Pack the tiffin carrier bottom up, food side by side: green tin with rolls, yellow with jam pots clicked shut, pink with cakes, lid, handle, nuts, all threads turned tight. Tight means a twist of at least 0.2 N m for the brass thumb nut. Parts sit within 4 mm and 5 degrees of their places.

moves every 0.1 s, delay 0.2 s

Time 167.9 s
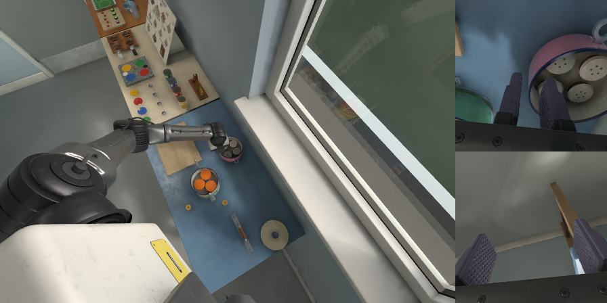C569 R435713136500600500468500595093e505636108 L485725336500600500593500538024e418640313 E546569

L500512500
hold
hold
L500499500500500500476
hold
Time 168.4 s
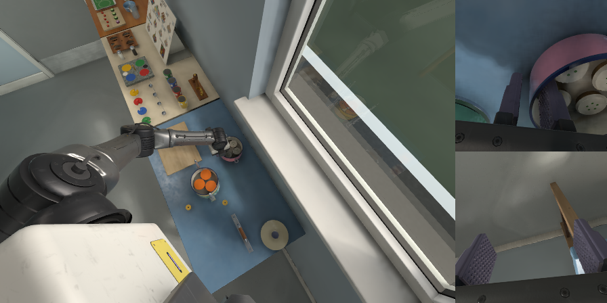C569 R435713136500600500468500595093e505636108 L485731335500600500593500538024e421641311 E546569

L500500500
hold
hold
hold
hold
hold
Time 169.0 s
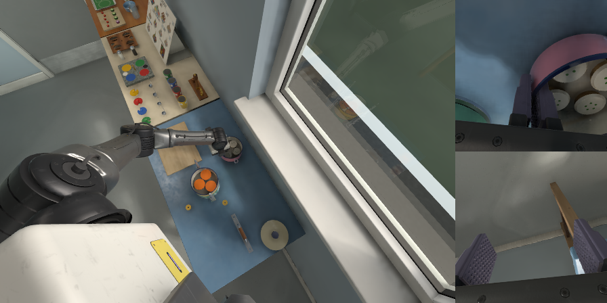C569 R435713136500600500468500595093e505636108 L485731335500600500593500538005e420641311 E546569

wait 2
R500498500 L500498500
R500491500e500491500 L500491500e500491499
R500482500e500482500 L500482500e500482499
R500476500e500476500 L501475501e499476500
R500477500e500477499 L500475501e498477501
R500479500e500479500 L500477501e499478500
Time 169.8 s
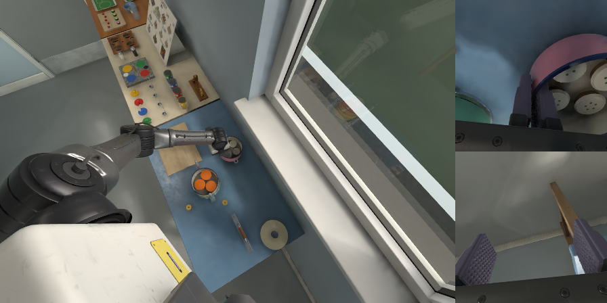C569 R436709138500600500468500595093e507631109 L487727337499600500593501538005e422636314 E546569

R500486500e500484501 L500485500e501483499
L501494500
hold
hold
hold
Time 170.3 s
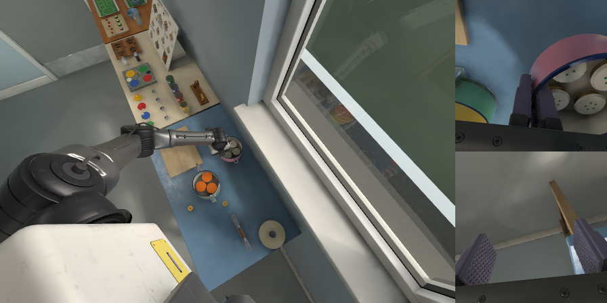C569 R434711136500600500469500595093e504634107 L487729334499600500593501537005e422639311 E546569

hold
L496486487501499499500
L493473473
L489465463500499499500
L490463461
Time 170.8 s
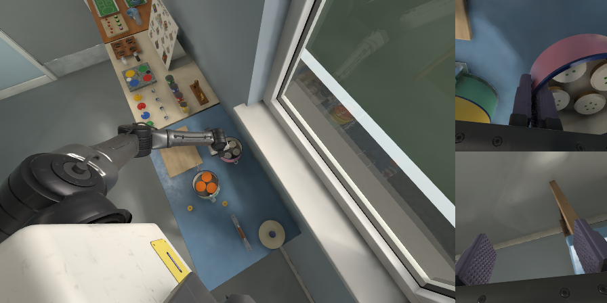C569 R434711136500600500469500595093e504634107 L485724329500600501593500537005e416638312 E546569

L490462460500499500500
L490462460500499500500
L489462460499499500500
L488462460499499500500
L482466460500498500500
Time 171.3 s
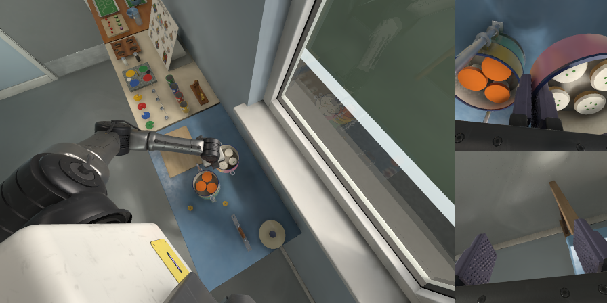C569 R434711136500600500469500595093e504634107 L480704309500600501592500539005e402633311 E546569

L475470461
L466478465500499500500
L460485469500499499500
L460492476
L466496483499499500500
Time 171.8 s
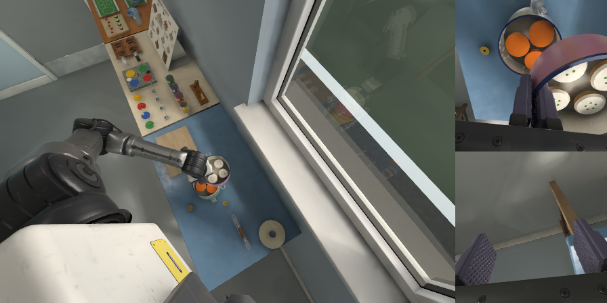C569 R434711136500600500469500595093e504634107 L465691290500600501591499542005e388626310 E546569

L481499492
L493500497
hold
hold
L500513500
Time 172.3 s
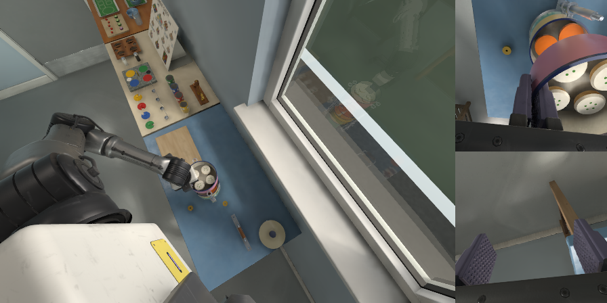C569 R434711136500600500469500595093e504634107 L456690285500600500591500543005e381620309 E546569

L501527500
L501533499
L500529500501500499500
L499522501e502510490
L500515500
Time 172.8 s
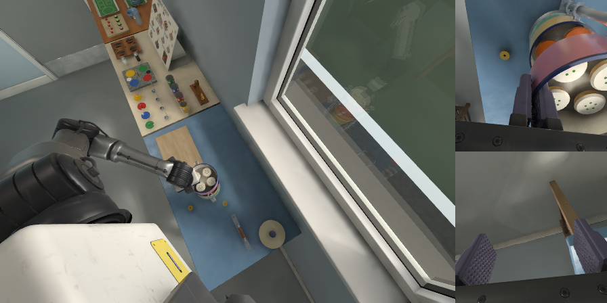C569 R434711136500600500469500595093e504634107 L456702285500600500591500542005e383625306 E546569

L501507500
hold
hold
hold
L500510500
L500519500
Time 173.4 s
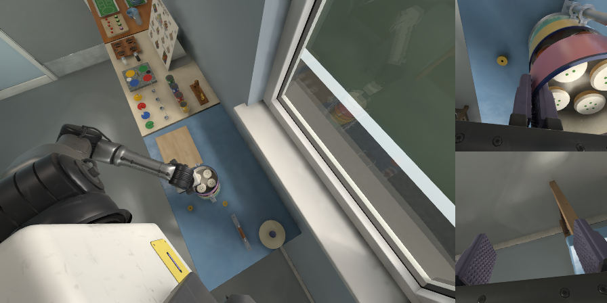C569 R434711136500600500469500595093e504634107 L456706285500600501591499542005e383627304 E546569

L500520500
L500514500
L500508501
L500505500500500500517
hold
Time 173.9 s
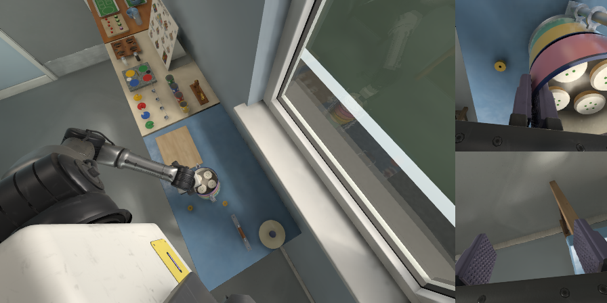C569 R434711136500600500469500595093e504634107 L456714285500600500591500542005e385630301 E546569

hold
hold
hold
hold
hold
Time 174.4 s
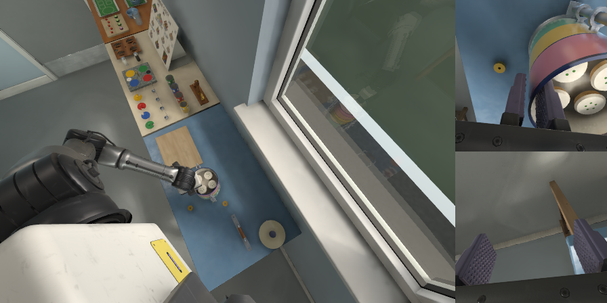C569 R434711136500600500469500595093e504634107 L456715285500600500591500542020e385630301 E546569

hold
L500490500
L500480500
L500478501
L500482500
L500490500
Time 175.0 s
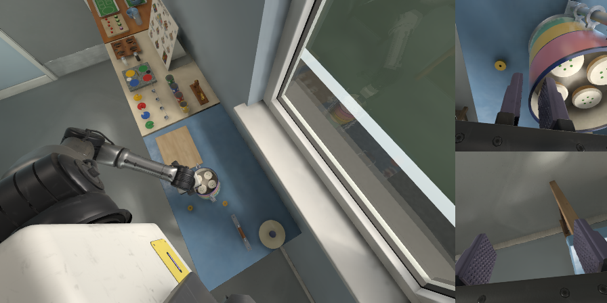C569 R434711136500600500469500595093e504634107 L456711285500600501591499542022e384629302 E546569

hold
L500500500
hold
hold
B498494500
B495484500
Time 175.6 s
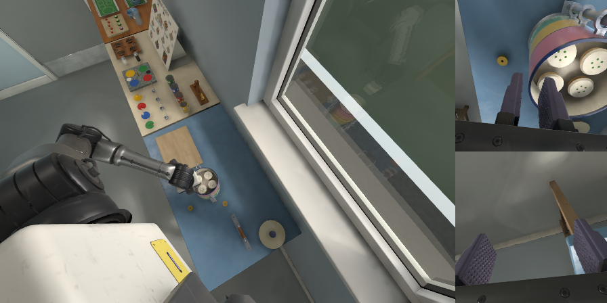C569 R434711136500600500469500595093e504634107 L456706285500600500591500542022e383627304 E546569

B492472500
B490462500
B487452500
B484444500
B483439500
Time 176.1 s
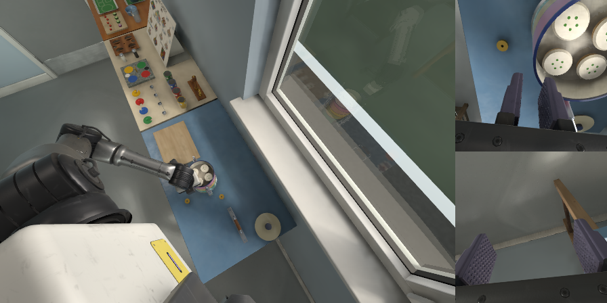C569 R440718135500600500468500595093e510641106 L460713285500600501590499543022e387634302 E546569

B482435500
B482434500
B482435500
B482438500
B484442500
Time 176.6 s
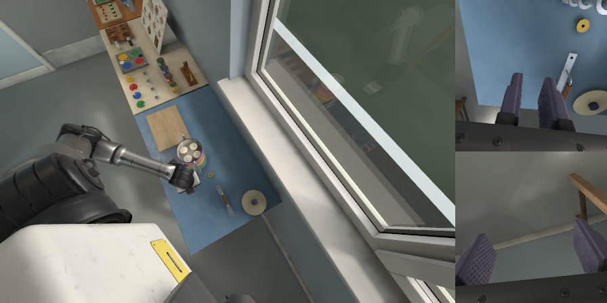C569 R439711138500600500468500595093e508634112 L460707287500600500590500543022e386627309 E546569

L499500500 B486449500
B488458500
B491468500
B495479500
hold
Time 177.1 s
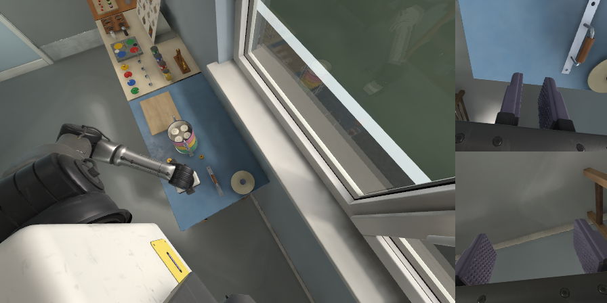C569 R437712136500600500469500595093e507636107 L458708285500600500590500543022e386628304 E546569

hold
hold
hold
hold
hold
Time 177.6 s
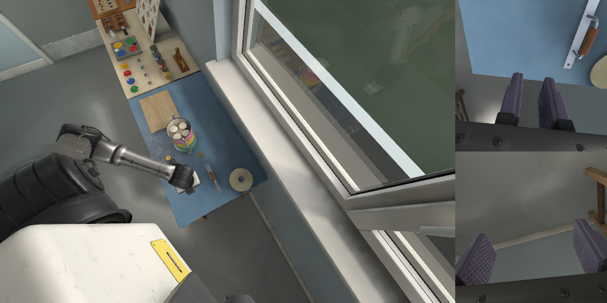C569 R438712138500600500468500595093e507635109 L458707287500600500590500543022e386627305 E546569

hold
L516508508500500500522
L533516516500499500500
L546520522
L546522522500499500500
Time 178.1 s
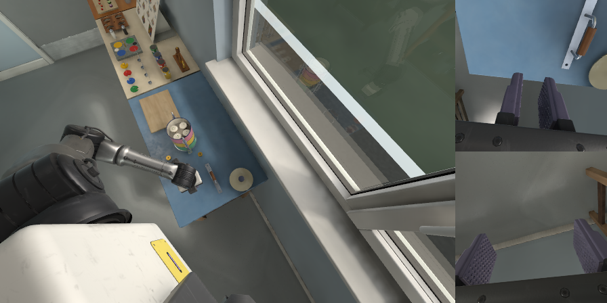C569 R437711138500600500468500595093e507635109 L465710290500600500590500543022e391632305 E546569

L547523523500499500500
L548523523500499500500
L548522524500499500500
L548522524500499500500
L547522523500499500500
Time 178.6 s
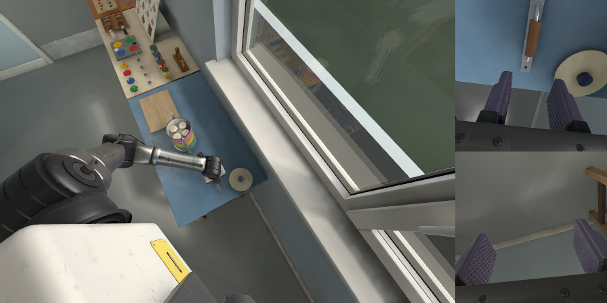C569 R438711138500600500468500595093e507635109 L489722302500600500589500545044e414643305 E546569

L546522523501499500500
L541519520
L533515516500499500500
L518508509
L506502504
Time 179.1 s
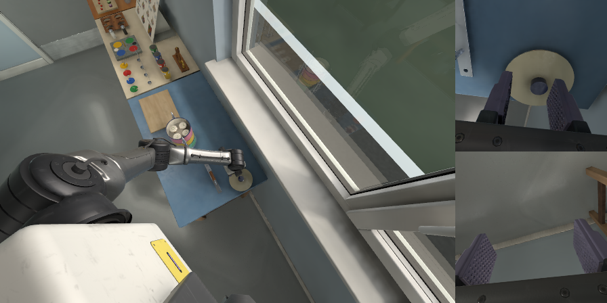C569 R438712138501600500468500595093e507635109 L511732313499600500589501546044e440648303 E546569

hold
L499500500
L501502498
L505510489
L510519480
